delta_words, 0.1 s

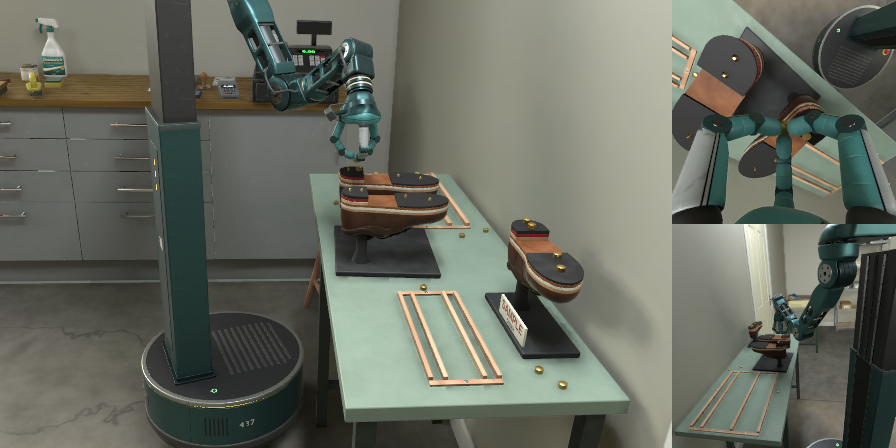R 64 426 1414, -1 100 1, -20 -1 98, 9, tips 0 -12 137, 12 7 137, -11 6 136. Base. Camera 657, 1 39 92, 100 -3 0

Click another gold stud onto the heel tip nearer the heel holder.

R left 8 down 7 near 51 ccw 2 tipright 1 close 2t500519484i475486475m524486475 B500500500
